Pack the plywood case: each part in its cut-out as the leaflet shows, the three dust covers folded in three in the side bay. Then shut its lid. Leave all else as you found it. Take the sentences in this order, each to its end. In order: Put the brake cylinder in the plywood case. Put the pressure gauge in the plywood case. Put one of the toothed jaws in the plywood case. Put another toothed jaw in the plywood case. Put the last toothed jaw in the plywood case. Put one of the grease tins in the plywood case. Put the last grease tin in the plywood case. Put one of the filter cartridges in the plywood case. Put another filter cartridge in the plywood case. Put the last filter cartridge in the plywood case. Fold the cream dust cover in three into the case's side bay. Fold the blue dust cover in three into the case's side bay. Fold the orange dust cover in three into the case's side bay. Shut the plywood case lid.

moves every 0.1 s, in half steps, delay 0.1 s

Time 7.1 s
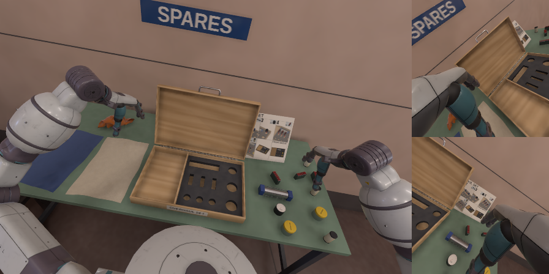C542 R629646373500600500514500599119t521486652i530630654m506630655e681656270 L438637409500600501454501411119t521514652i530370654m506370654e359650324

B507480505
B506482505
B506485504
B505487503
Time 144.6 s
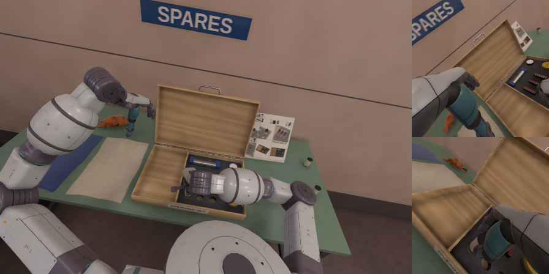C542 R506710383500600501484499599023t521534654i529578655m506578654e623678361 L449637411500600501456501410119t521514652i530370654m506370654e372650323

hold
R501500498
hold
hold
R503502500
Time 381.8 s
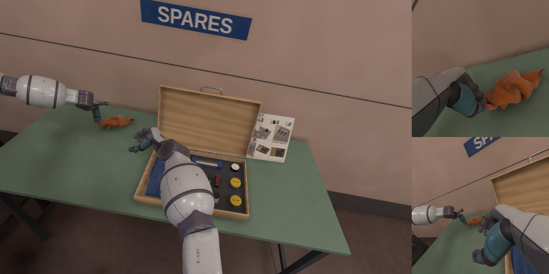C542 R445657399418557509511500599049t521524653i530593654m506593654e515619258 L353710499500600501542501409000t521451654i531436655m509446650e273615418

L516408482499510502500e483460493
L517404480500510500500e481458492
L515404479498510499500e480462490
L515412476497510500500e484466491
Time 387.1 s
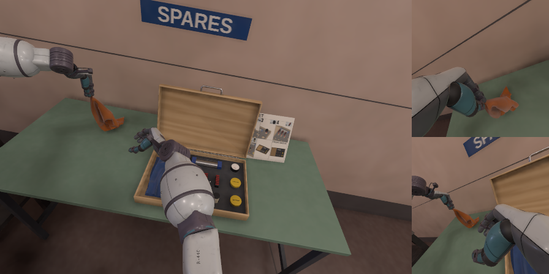C542 R445657399418557509511500599049t521524653i530593654m506593654e515618258 L364648478500600501514501401000t521446652i531434656m507448649e259591410

L510436458499514502500
L513432455500514500500
L511434454498514499500e489474487
L511434451498516499500
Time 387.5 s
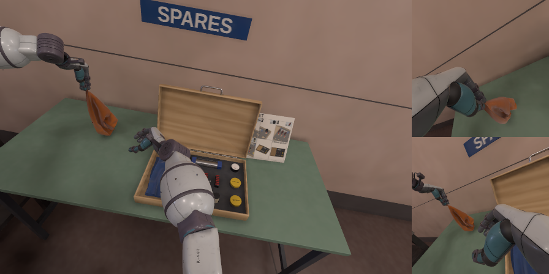C542 R445657399418557509511500599049t521524653i530593654m506593654e515619258 L366634469500600501504501400000t521446652i531433656m507448649e257587407

L509436450499516502500
L509436450499516502500
L510438448498516499500
L510442445498518499500e491474486
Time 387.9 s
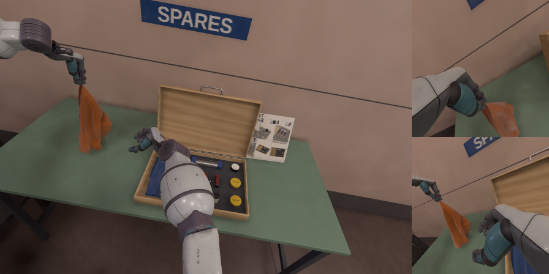C542 R445657399418557509511500599049t521524653i530593654m506593654e515619258 L368620459500600501492501400000t521446652i531434656m507448649e255583405

L508440444497518500500e492474487
L508440441499518502500e495478489
L509442440500518500500
L509444440498520499500e498494496
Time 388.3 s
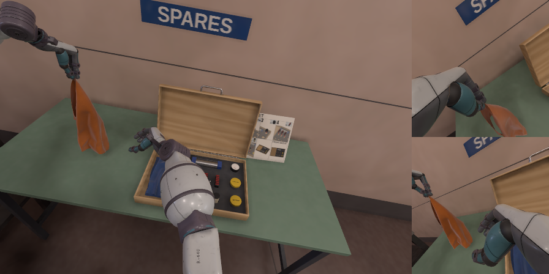C542 R445657399418557509511500599049t521524653i530593654m506593654e515619258 L370609448500600501481501402000t521446652i531434656m507448649e253579403

L509448440497520500500e502500501
L507448439497520500500
L506460450498516499500
L504480474
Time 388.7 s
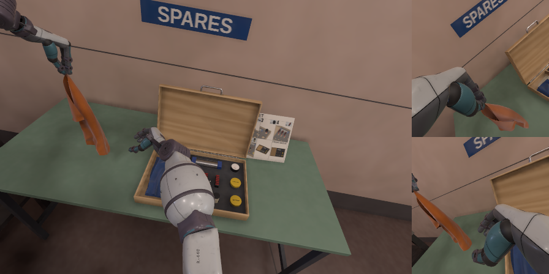C542 R445657399418557509511500599049t521524653i530593654m506593654e515619258 L372598435500600501467501406000t521446652i531434656m507448649e253578402

hold
L500500503499500502500
hold
L500500500
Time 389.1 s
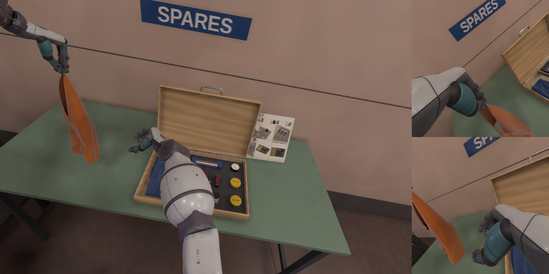C542 R445657399418557509511500599049t521524653i530593654m506593654e515619258 L373595432500600501464501407000t521446652i531434656m507448649e253577402

hold
hold
hold
hold
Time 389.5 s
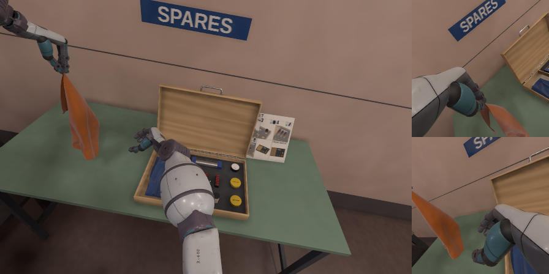C542 R445657399418557509511500599049t521524653i530593654m506593654e515619258 L372595431500600501464501407000t521446652i531434656m507448649e253577402

hold
hold
hold
hold
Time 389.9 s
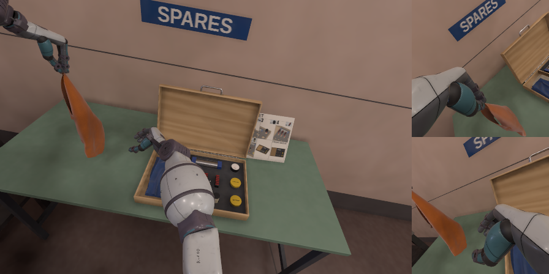C542 R445657399418557509511500599049t521524653i530593654m506593654e515619258 L373595432500600501464500407000t521446652i531434656m507448649e253577402

hold
hold
hold
hold
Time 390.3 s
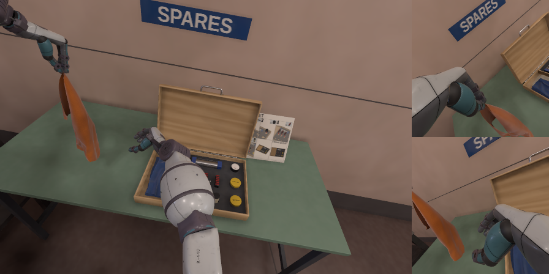C542 R445657399418557509511500599049t521524653i530593654m506593654e515619258 L372595432500600501464501407000t521446652i531434656m507448649e253577402

hold
hold
hold
hold
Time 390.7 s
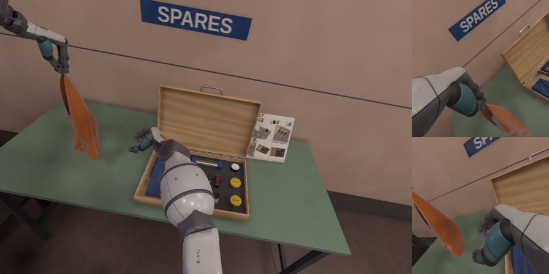C542 R445657399418557509511500599049t521524653i530593654m506593654e515619258 L372595432500600501464501407000t521446652i531434656m507448649e253577402

hold
hold
hold
hold
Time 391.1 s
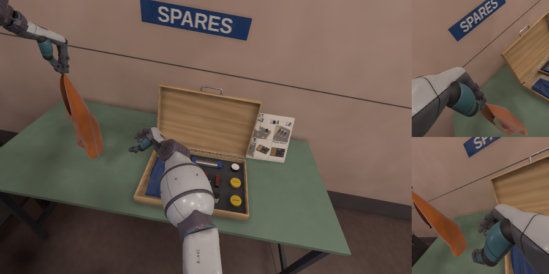C542 R445657399418557509511500599049t521524653i530593654m506593654e515619258 L372595432500600501464501407000t521446652i531434656m507448649e253577402

hold
hold
hold
hold
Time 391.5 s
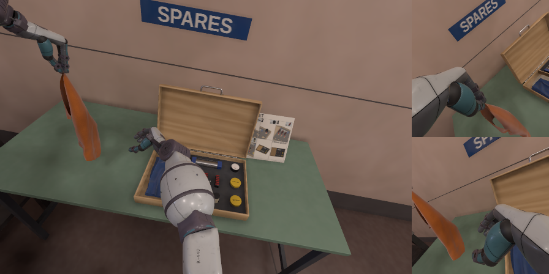C542 R445657399418557509511500599049t521524653i530593654m506593654e515619258 L372595432500600501464501407000t521446652i531434656m507448649e253577402

hold
hold
hold
hold
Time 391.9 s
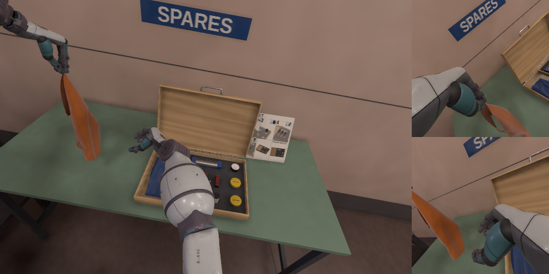C542 R445657399418557509511500599049t521524653i530593654m506593654e515619258 L372595432500600501464501407000t521446652i531434656m507448649e253577402

hold
hold
hold
hold
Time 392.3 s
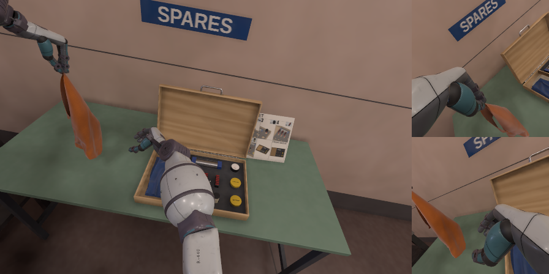C542 R445657399418557509511500599049t521524653i530593654m506593654e515619258 L372595432500600501464501407000t521446652i531434656m507448649e253577402

hold
hold
hold
hold
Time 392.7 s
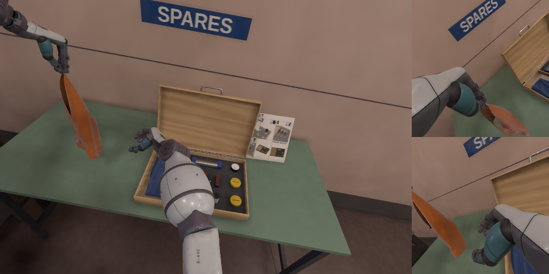C542 R445657399418557509511500599049t521524653i530593654m506593654e515619258 L372595432500600501464501407000t521446652i531434656m507448649e253577402

hold
hold
hold
hold
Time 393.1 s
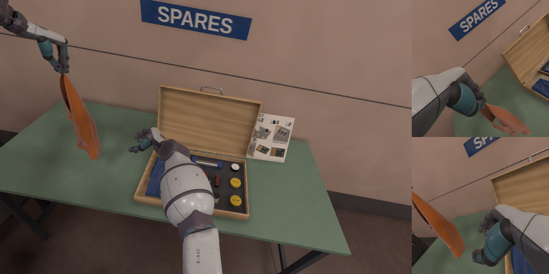C542 R445657399418557509511500599049t521524653i530593654m506593654e515619258 L372595432500600501464501407000t521446652i531434656m507448649e253577402

hold
hold
hold
hold
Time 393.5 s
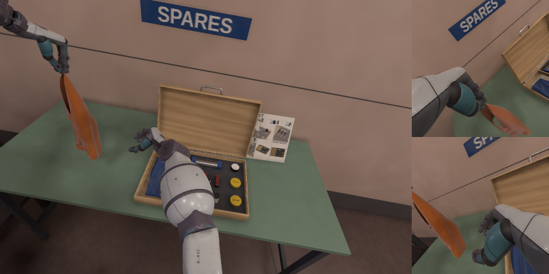C542 R445657399418557509511500599049t521524653i530593654m506593654e515619258 L372595432500600501464501407000t521446652i531434656m507448649e253577402

hold
hold
hold
hold
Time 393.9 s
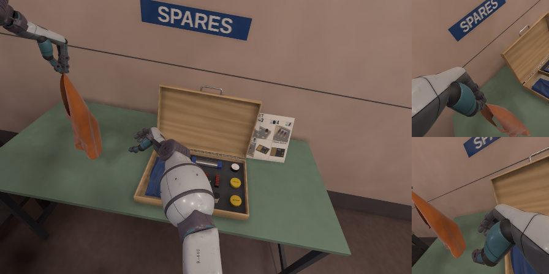C542 R445657399418557509511500599049t521524653i530593654m506593654e515619258 L372595432500600501464501407000t521446652i531434656m507448649e253577402

hold
hold
hold
hold
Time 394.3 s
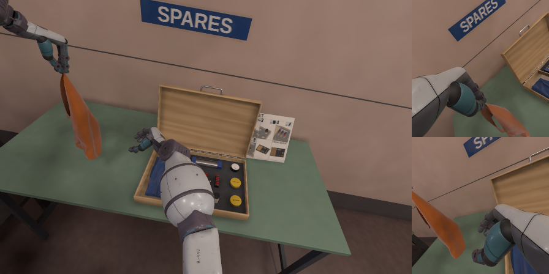C542 R445657399418557509511500599049t521524653i530593654m506593654e515619258 L372595432500600501464501407000t521446652i531434656m507448649e253577402

hold
hold
hold
hold
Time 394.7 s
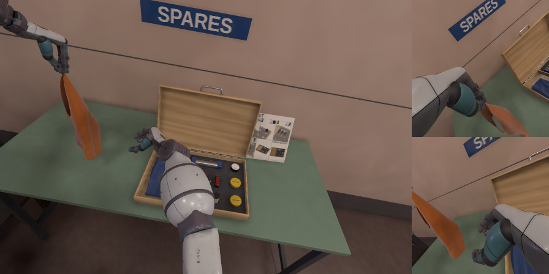C542 R445657399418557509511500599049t521524653i530593654m506593654e515619258 L372595432500600501464501407000t521446652i531434656m507448649e253577402

hold
hold
hold
hold
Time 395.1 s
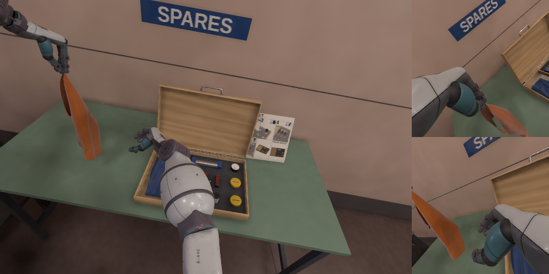C542 R445657399418557509511500599049t521524653i530593654m506593654e515619258 L372595432500600501464501407000t521446652i531434656m507448649e253577402

hold
hold
hold
hold
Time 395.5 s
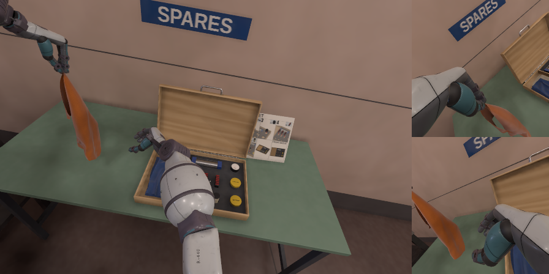C542 R445657399418557509511500599049t521524653i530593654m506593654e515619258 L372595432500600501464501407000t521446652i531434656m507448649e253577402

hold
hold
hold
hold
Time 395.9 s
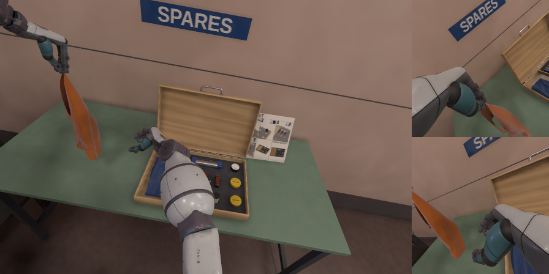C542 R445657399418557509511500599049t521524653i530593654m506593654e515619258 L372595432500600501464501407000t521446652i531434656m507448649e253577402

hold
hold
hold
hold
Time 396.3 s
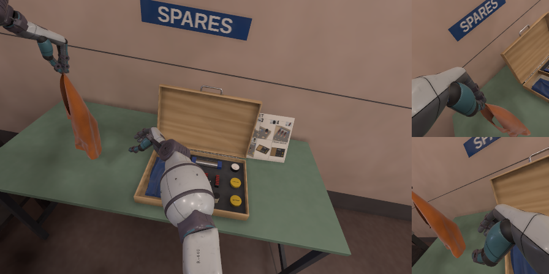C542 R445657399418557509511500599049t521524653i530593654m506593654e515619258 L372595432500600501464501407000t521446652i531434656m507448649e253577402

hold
hold
hold
hold
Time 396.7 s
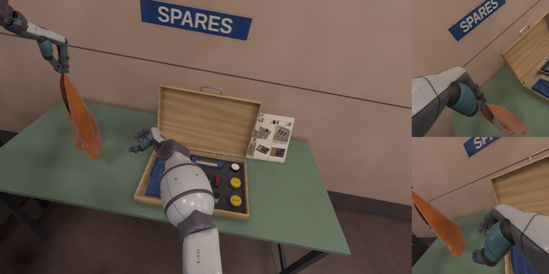C542 R445657399418557509511500599049t521524653i530593654m506593654e515619258 L372595432500600501464501407000t521446652i531434656m507448649e253577402

hold
hold
hold
hold
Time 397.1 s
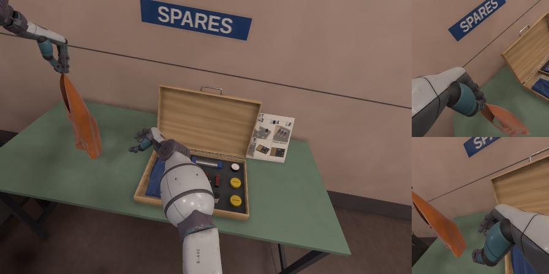C542 R445657399418557509511500599049t521524653i530593654m506593654e515619258 L372595432500600501464501407000t521446652i531434656m507448649e253577402

hold
hold
hold
hold
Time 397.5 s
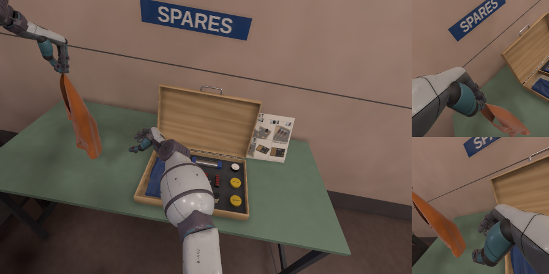C542 R445657399418557509511500599049t521524653i530593654m506593654e515619258 L372595432500600501464501407000t521446652i531434656m507448649e253577402

hold
hold
hold
hold
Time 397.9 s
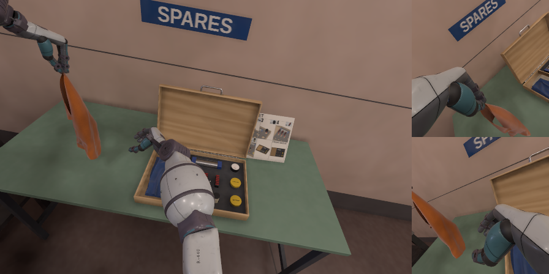C542 R445657399418557509511500599049t521524653i530593654m506593654e515619258 L372595432500600501464501407000t521446652i531434656m507448649e253577402

hold
hold
hold
hold
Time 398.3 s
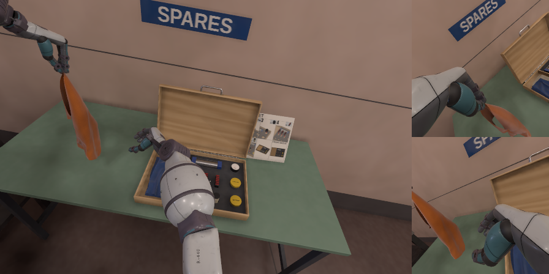C542 R445657399418557509511500599049t521524653i530593654m506593654e515619258 L372595432500600501464501407000t521446652i531434656m507448649e253577402

hold
hold
hold
hold
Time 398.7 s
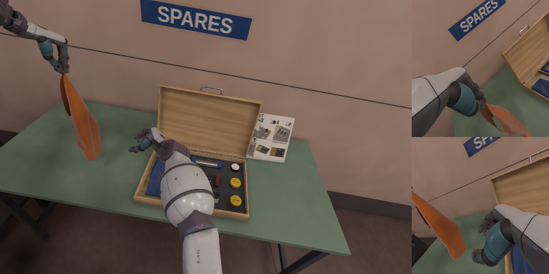C542 R445657399418557509511500599049t521524653i530593654m506593654e515619258 L372595432500600501464501407000t521446652i531434656m507448649e253577402

hold
hold
hold
hold
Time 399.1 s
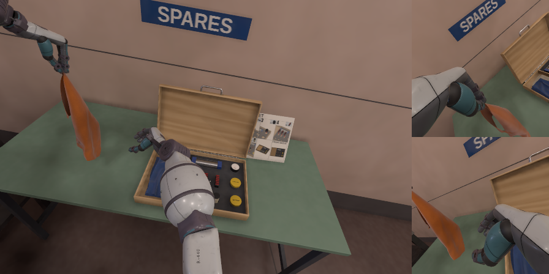C542 R445657399418557509511500599049t521524653i530593654m506593654e515619258 L372595432500600501464501407000t521446652i531434656m507448649e253577402

hold
hold
hold
hold
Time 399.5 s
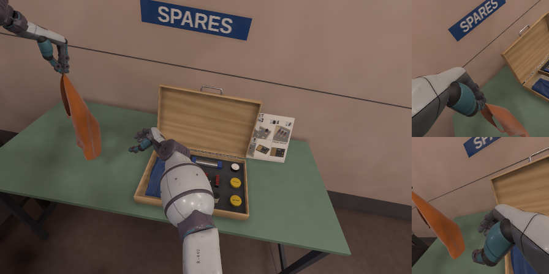C542 R445657399418557509511500599049t521524653i530593654m506593654e515619258 L372595432500600501464501407000t521446652i531434656m507448649e253577402

hold
hold
hold
hold
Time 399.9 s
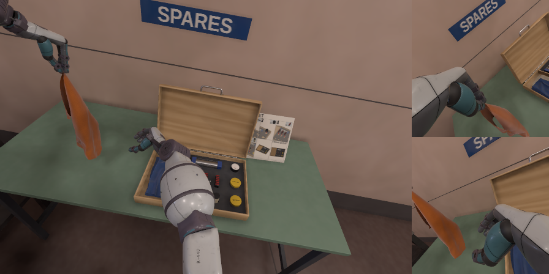C542 R445657399418557509511500599049t521524653i530593654m506593654e515619258 L372595432500600501464501407000t521446652i531434656m507448649e253577402

hold
hold
hold
hold
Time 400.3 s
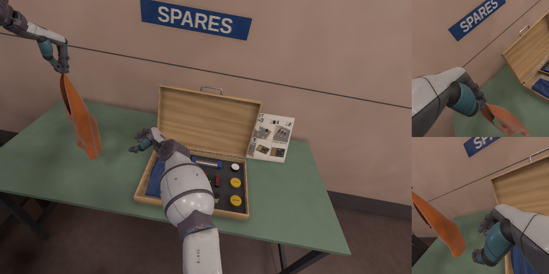C542 R445657399418557509511500599049t521524653i530593654m506593654e515619258 L372595432500600501464501407000t521446652i531434656m507448649e253577402

hold
hold
hold
hold
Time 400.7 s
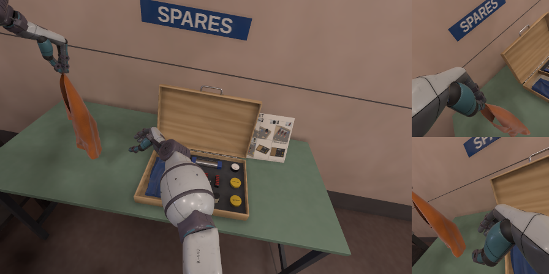C542 R445657399418557509511500599049t521524653i530593654m506593654e515619258 L372595432500600501464501407000t521446652i531434656m507448649e253577402

hold
hold
hold
hold
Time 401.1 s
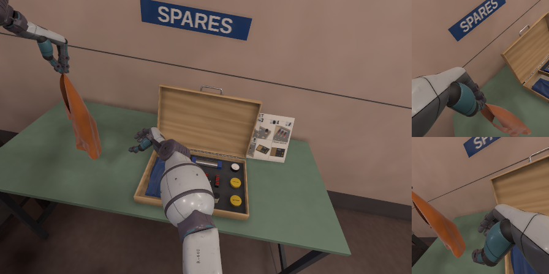C542 R445657399418557509511500599049t521524653i530593654m506593654e515619258 L372595432500600501464501407000t521446652i531434656m507448649e253577402

R494498501500502500500t501502500
R470492503499510504500t501505500i500497500m500496500
R445484507501518508500i500496500m500495500
R433480508503522510500i500496500m500495500
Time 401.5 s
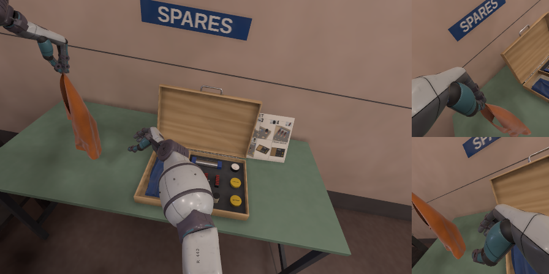C542 R443656399418556511514501599046t521525653i530592654m506593654e515617258 L373595432500600501464500407000t521446652i531434656m507448649e253577402

R434480506503522510500t500499500i500501500m499500500e495428514
R448484504501518508500t500506499i500497500m500498500e492422519
R465490504501512506500t500501500i500499500e490424520
R473494500500506503500t500502500m500499500e492452519
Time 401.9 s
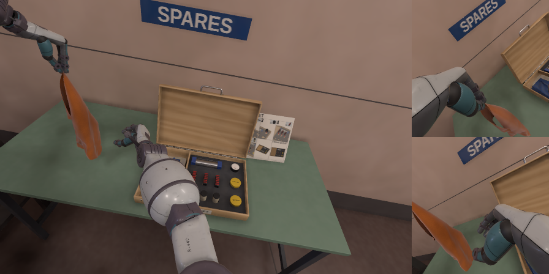C542 R430652401417550524528500596040t522529653i530590654m505589654e514604261 L372595432500600501464500407000t521446652i531434656m507448649e253577402

R474496498500504503500t500508498i500494499m500496499e501512506 Le500500500
R477496501500506503500t499500500i500499500m500499500e509560494
R485494504502508504500t500497500m500500501e508570496
R485492504502508504500m500502501e504556501
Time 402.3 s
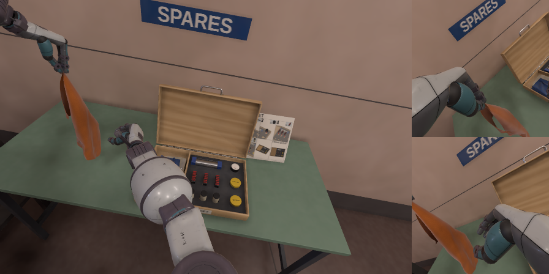C542 R424651401417548528532501595029t522535652i530585654m506585654e514604262 L372595432500600501464500407000t521446652i531434656m507448649e253576402

R470494503501510506500t500497501m500501500e504570505
R458484507503514507500e499582514
R449486505504516508500e496590519
R441486507506520509500e491594533
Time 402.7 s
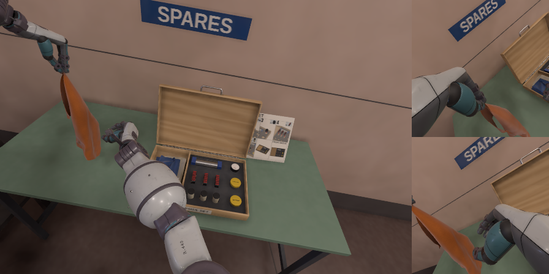C542 R418648403418545535539501592037t521529653i530587654m506587655e515618263 L373595432500600501464501407000t521446652i531434656m507448649e253577402

R431480507507522510500
R424484507506524512500
R421478510507524510500e469580577
R421480510507524510500e461570588
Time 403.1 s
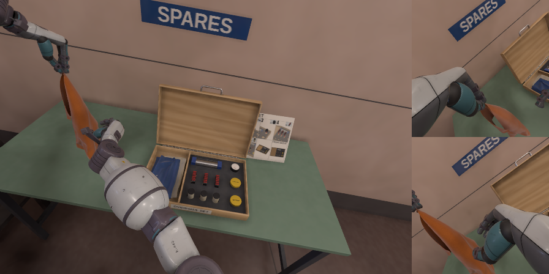C542 R405644404421538549553500585037t521529653i530587654m506587654e512637273 L373595431500600501464501407000t521446652i531434656m507448649e253577402

R420480509507524510500e454566598
R420482509509524509500e444564605
R421484510509524509500e437556608
R444488506505516506500
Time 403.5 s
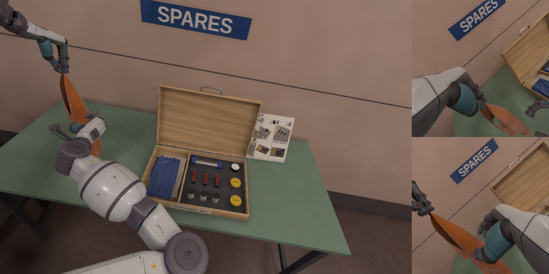C542 R390639407429530564567500574037t521529653i530587654m506587654e503650292 L373595432500600501464500407000t521446652i531434656m507448649e253577402

R473498503
hold
hold
hold
